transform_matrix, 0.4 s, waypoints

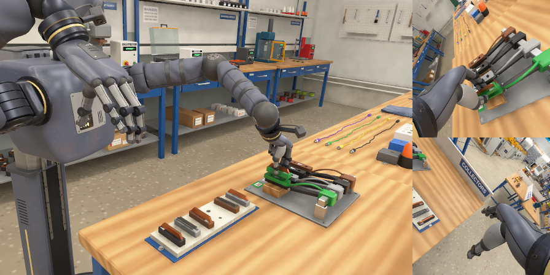R 437 -303 1224, 0 0 -100, 100 0 0, 96, tips 15 -12 123, 21 106 124, 4 106 125, -13 107 122, -28 104 102. L 651 243 970, 0 1 -100, -33 -94 -1, 15, tips 15 -30 124, 24 -60 125, 6 -60 125, -10 -43 56, -22 -42 51. Base. Camera 765 -707 1392, -34 88 -34, 92 38 6
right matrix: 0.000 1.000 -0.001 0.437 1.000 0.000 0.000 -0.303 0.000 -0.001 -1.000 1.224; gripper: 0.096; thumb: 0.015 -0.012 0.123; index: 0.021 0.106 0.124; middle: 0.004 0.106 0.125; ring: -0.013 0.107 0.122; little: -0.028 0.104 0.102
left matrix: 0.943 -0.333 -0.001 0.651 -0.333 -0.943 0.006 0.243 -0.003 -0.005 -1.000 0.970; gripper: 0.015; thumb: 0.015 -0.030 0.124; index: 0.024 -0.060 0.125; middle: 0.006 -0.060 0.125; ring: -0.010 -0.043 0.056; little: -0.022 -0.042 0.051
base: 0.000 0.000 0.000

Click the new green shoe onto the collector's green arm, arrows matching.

right matrix: 0.000 1.000 0.000 0.437 1.000 0.000 0.000 -0.303 0.000 0.000 -1.000 1.224
left matrix: 0.942 -0.335 -0.004 0.651 -0.335 -0.942 0.010 0.243 -0.007 -0.008 -1.000 0.963; gripper: 0.000; thumb: 0.017 -0.051 0.117; index: 0.022 -0.048 0.121; middle: 0.005 -0.050 0.120; little: -0.021 -0.042 0.051
